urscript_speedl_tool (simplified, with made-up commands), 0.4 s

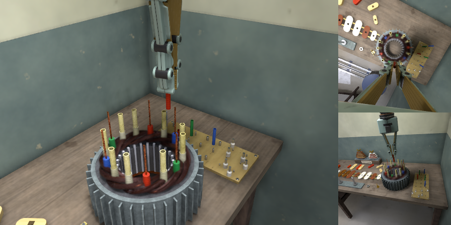R -5 238 511, 0 100 1, 35 -1 94, 9. Camera 565, -1 52 85, 100 1 0

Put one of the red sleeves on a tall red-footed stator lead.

speedl(in_tool([0.036, -0.174, 0.045, 0.00, 0.00, -0.12]), a=5)
rq_move(242)
